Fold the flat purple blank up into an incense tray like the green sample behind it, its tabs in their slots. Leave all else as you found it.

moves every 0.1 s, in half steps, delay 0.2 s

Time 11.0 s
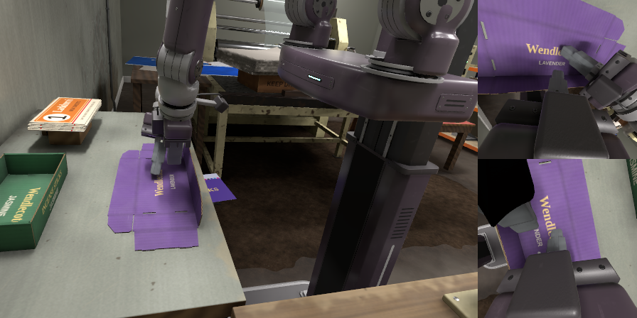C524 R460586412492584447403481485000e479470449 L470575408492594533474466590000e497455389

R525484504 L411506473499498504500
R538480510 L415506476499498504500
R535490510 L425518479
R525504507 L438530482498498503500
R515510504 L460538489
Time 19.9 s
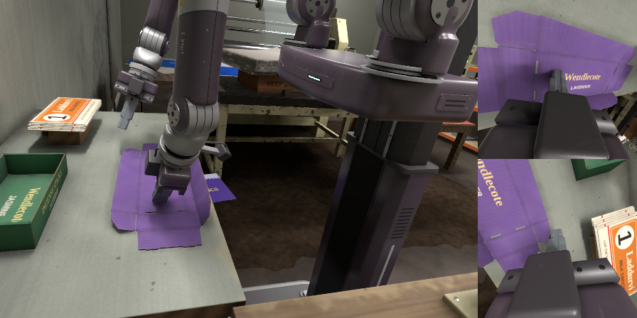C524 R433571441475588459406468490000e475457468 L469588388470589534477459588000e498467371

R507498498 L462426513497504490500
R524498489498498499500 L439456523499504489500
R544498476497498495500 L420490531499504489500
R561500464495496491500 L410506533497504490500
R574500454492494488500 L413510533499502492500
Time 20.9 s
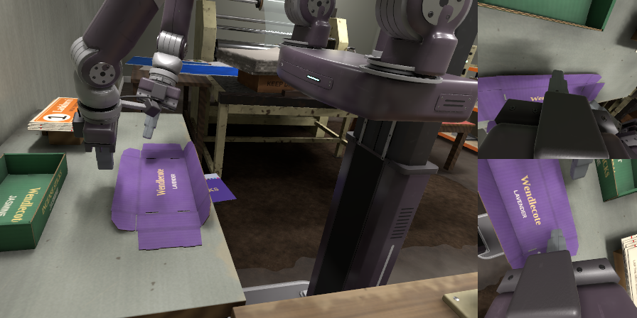C524 R454571428485587452403477488000e480455460 L438579399489594532476466591000e491472383

R539546451497498495500 L502526501
R521548463 L503520500
R512542479 L500514500
R505532491
R500526497
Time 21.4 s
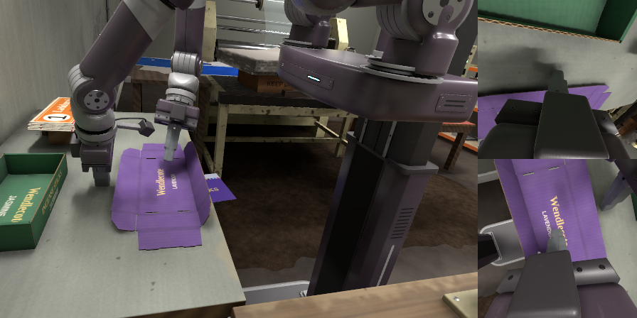C524 R467580415492585448403482487000e482463450 L437588399489594533476466591000e490482383

R498518499
R500512500
hold
hold
hold
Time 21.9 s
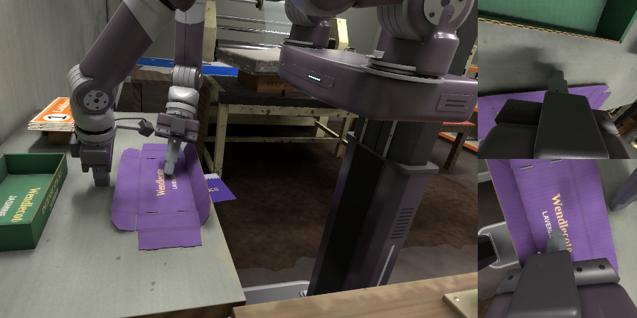C524 R468586414492585447403482487000e481469448 L437588399489594533476466591000e490483383

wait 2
R503508500 L519504505
R501512498 L535496507
L538484510
L525472507
R500512500 L531474509
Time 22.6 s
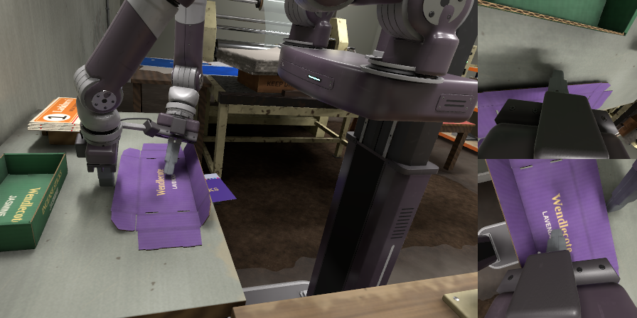C524 R468586414492585447403482487000e481469448 L440588400489594532476466591000e490479383

L538476510
L544482512
L548488513
L548496513
L544502512
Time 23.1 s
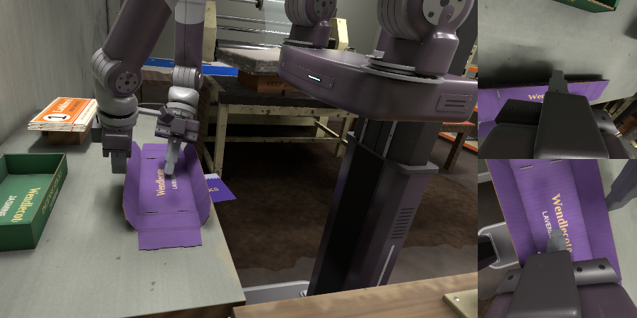C524 R468586414492584447403482487000e481469448 L445581401487594532476466591000e492468385

L535508510
L528512510
L522512507
L518508504
L520480498500498503500
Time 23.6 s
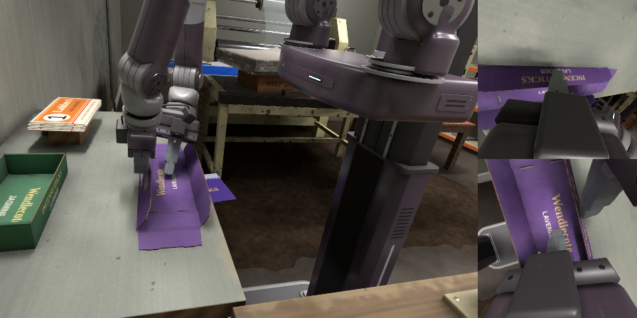C524 R468586414492584447403482487000e481469448 L456581405488594532476466591000e493464386

L525454491502496507500
L534464470503496512500
R502508501 L540494450503494515500
R499492507 L539520441503494515500
R495468519 L532534444502496514500
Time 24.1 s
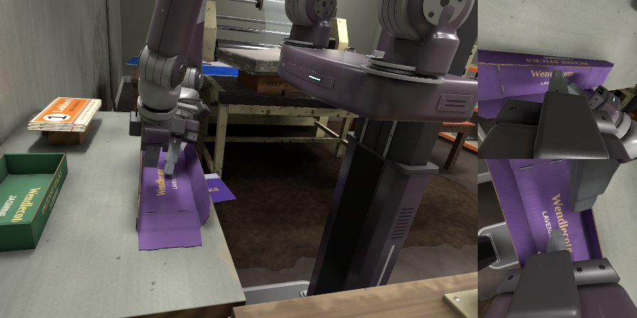C524 R468586414492584447403482487000e481469448 L462576402481593533476463590000e497457384

R484444530 L521538461500496510500
R476436540502500501500 L515534478499498507500
R456452546505502507500 L507528491
R436474552507504511500 L501522496
R426488551508504512500 L498518499
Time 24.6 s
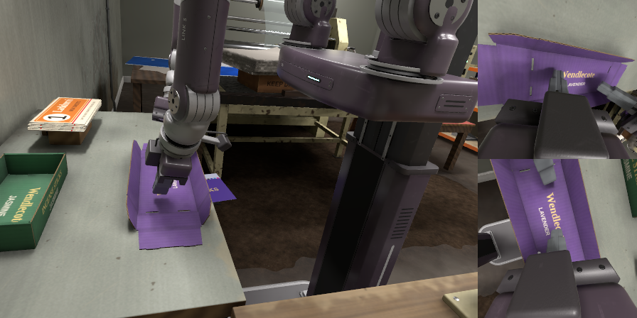C524 R464576420491585448403482487000e481459454 L469584389470589533477459588000e499464373

R423492549508504512500 L498512499
R423494549510504510500
R423494549510504510500 L500508500
R434494542507504511500
R448494533505504509500
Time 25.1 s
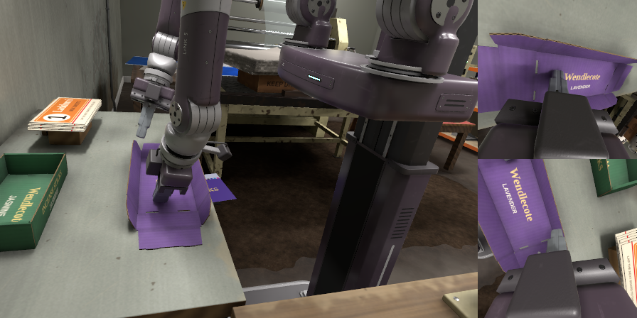C524 R445572434481587455404473488000e477457464 L469588389469589533477459588000e498468372

R469496519
R491498505
R498498499502500501500
hold
hold
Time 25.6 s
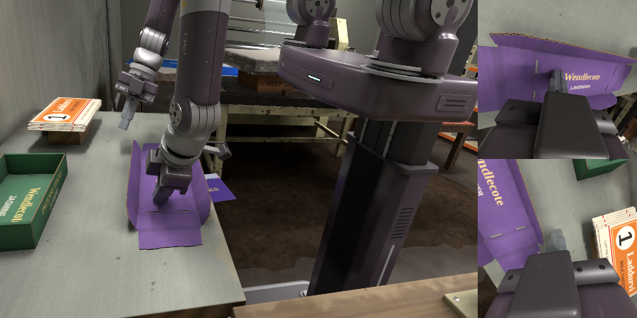C524 R433572441475588458406468489000e475457469 L469588389470589533477459588000e498468372

R502522501
R502544501
R502554501
R505548504
R524524514500500500500
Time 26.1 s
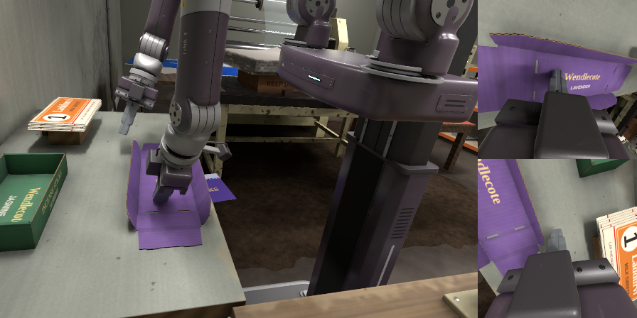C524 R433576442475588459406468489000e474462469 L469588389470589533477459588000e498468372

R545498520
R561484520
R571486510
R576490488
R573494466
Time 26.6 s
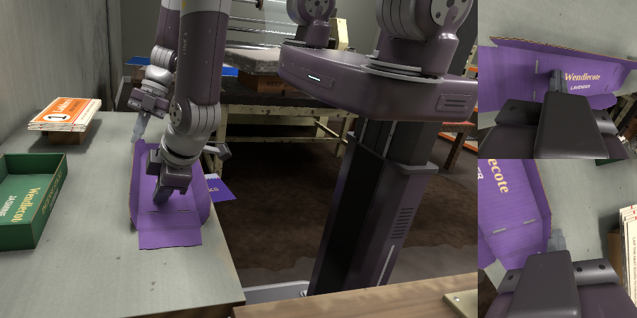C524 R441581445475588459406468489000e475464471 L469588389470589533477459588000e498468372

R548496449
R520498442
R493500444
R482498452
R505490478
